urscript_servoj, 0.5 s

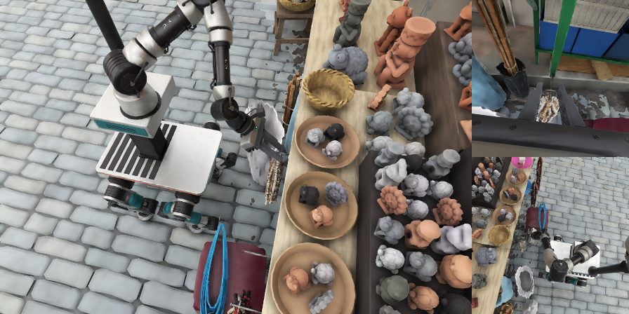R joints -46 61 -66 130 -44 -55 -108, 572 -59 796, 71 0 -70, 0 -100 0, 33. Torso joints 93. Camera 574 -600 1669, -15 48 -86, 97 24 -4
servoj([-0.8106, 1.0637, -1.1592, 2.2745, -0.7686, -0.9680, -1.8906])
rq_move(190)
set_torso([0.093])

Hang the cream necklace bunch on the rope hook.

servoj([-0.8031, 1.0792, -1.1449, 2.2663, -0.7530, -0.9708, -1.8944])
rq_move(116)
